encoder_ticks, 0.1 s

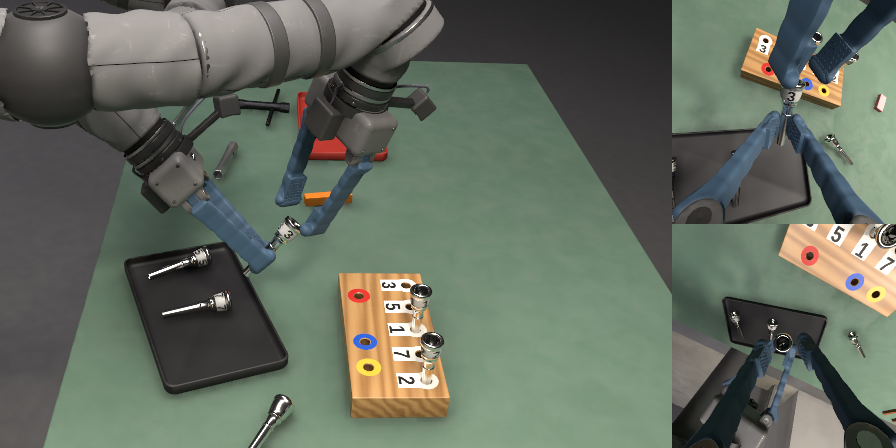R joints 90 -2 -92 40 152 -129 42, 590 6 179, -34 2 -94, 70 -67 -26, 35. L joints 72 17 -90 113 71 -120 155, 542 -12 119, 67 3 -74, 28 -93 22, 10. Camera 720 -810 708, -9 83 -55, 99 15 6
3077,2024,1003,2500,3781,577,2527,35,2865,2236,1021,3334,2853,684,3815,10

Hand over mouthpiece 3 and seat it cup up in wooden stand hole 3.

3075,2026,1002,2507,3779,580,2528,35,2864,2235,1021,3334,2852,683,3816,0
